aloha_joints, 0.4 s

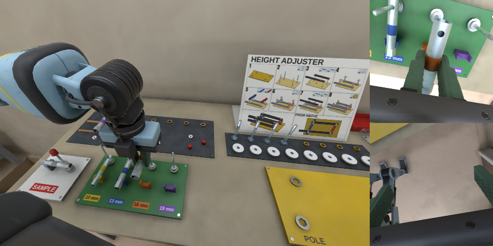R joints 58 125 -9 108 126 -98 10, 322 -500 1098, 0 0 -100, 0 -100 0, 110. L joints 134 52 -91 133 -79 91 -88, 377 196 919, 0 0 -100, 19 -98 0, 18. Torso joints 335. Base. Head 18 43. Camera 216 26 1241, 70 23 -68, 31 -95 0
[2.339, 0.903, -1.583, 2.316, -1.370, 1.594, -1.538, 0.16, 1.018, 2.173, -0.164, 1.893, 2.199, -1.710, 0.178, 1.00, 0.335, 0.000, 0.000, 0.000, 0.318, 0.745]

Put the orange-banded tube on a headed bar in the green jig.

[2.313, 0.905, -1.596, 2.324, -1.405, 1.579, -1.535, 0.00, 1.018, 2.173, -0.164, 1.893, 2.199, -1.710, 0.178, 1.00, 0.335, 0.000, 0.000, 0.000, 0.316, 0.745]
